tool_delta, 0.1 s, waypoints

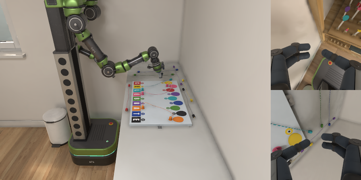R 202 659 1447, 41 64 65, 5 -73 68, 25, tips 0 -21 129, 12 20 131, -12 21 131. L -235 846 1789, 47 78 41, 38 25 -89, 25, tips 0 22 129, 12 -20 130, -12 -21 130. Base. Camera 1629, -1 50 87, 100 3 0

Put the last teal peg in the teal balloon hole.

R486506520514517472501t500501500i500500500m500500500 L500500500500500500501t500500500m500500500 B500501500
